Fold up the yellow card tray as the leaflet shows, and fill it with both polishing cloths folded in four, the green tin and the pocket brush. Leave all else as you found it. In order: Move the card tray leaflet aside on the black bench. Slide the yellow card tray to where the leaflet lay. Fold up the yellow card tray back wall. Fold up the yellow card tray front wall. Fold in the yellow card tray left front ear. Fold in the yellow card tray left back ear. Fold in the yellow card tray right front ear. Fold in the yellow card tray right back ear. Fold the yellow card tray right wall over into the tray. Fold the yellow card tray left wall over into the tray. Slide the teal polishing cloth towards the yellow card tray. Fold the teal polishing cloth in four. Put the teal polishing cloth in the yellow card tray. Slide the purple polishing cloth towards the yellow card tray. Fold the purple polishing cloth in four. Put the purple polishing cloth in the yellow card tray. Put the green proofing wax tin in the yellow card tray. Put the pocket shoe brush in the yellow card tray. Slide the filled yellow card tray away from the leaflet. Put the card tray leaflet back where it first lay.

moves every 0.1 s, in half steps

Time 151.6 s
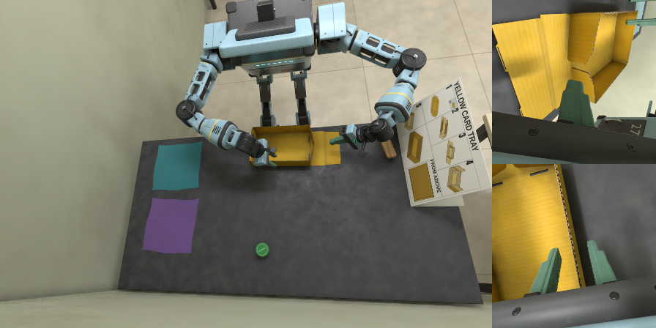C565 R472791370541591496490500401036e387741419 L535788387419557515449419529000e618750443

R508558500 L527530509525476509500
R506558500500500500500 L526530507522476507500
R504548500500500500497 L522526505518480505500
R504532500500500500500 L516518505514486505500
R502516500 L508508502
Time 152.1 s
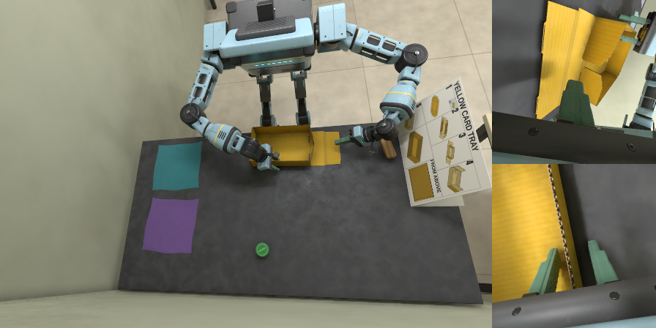C565 R474803370542591496490500400038e389748419 L541794388414550510450413506000e621752450

R500506500 L502504500502498500500
hold
hold
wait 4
L500498502
R500498502
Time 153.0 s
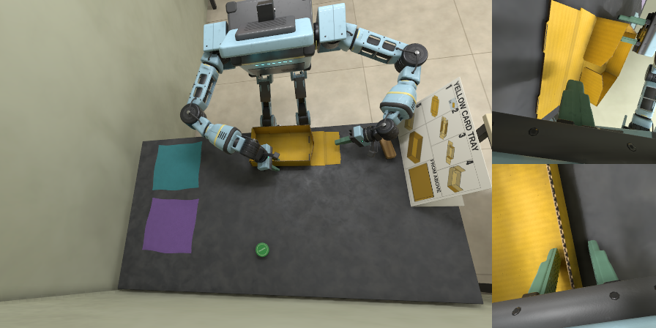C565 R474803370542591496490500401038e389749419 L541794388414550510450414505000e621752450

hold
R500500500
hold
R500500500500500500486
R500500500
R498502500500502500474
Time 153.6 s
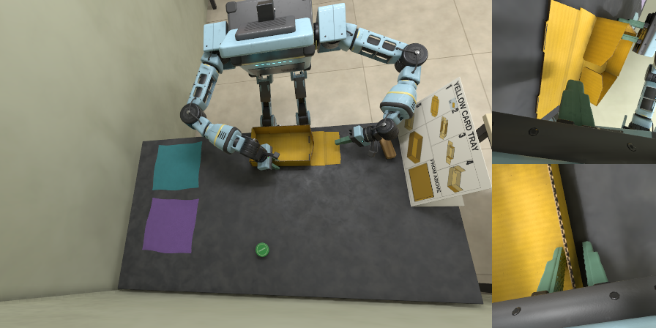C565 R474803370542591496490500401017e389749419 L541794388414550510450414505000e622752451

hold
R500500500
hold
R500500500500500500490
hold
hold
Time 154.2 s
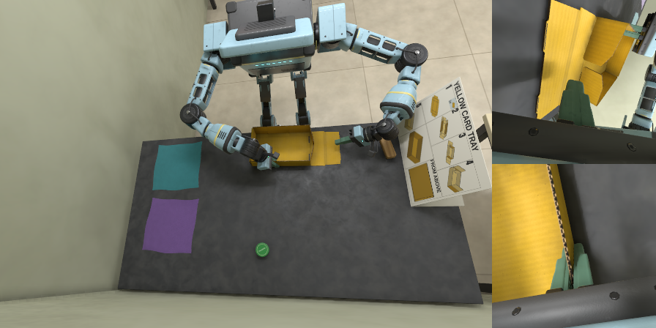C565 R474803370542591495489500401002e389749419 L541794388414550510450414505000e622752451

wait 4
R494500500
R486498501500500498500
R476496501500500496500
R470496502
R464494502500500494500
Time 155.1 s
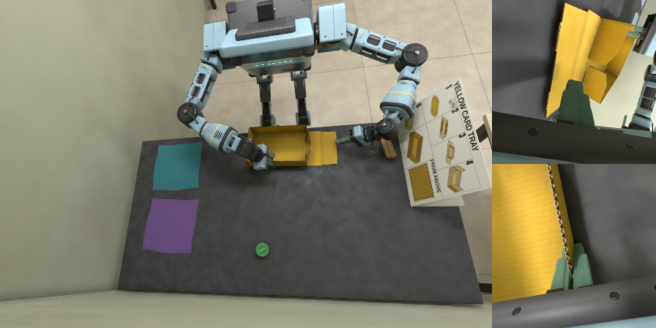C565 R469802371543590495489500401002e384749421 L541794388414550510450414505000e622752451

R464490502500500492500
R468488502499500490500
R478486501499500486500
R488482501499500484500
R494482500499500484500
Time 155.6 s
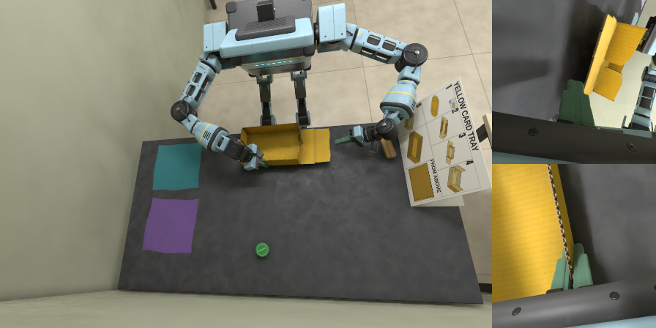C565 R462799371553585494489500401002e376751427 L541794388414550510450414505000e622752451

R496484498499500486500
R496488500499500488500
R496490500499500490500
Re492498506
R500496500500500498500
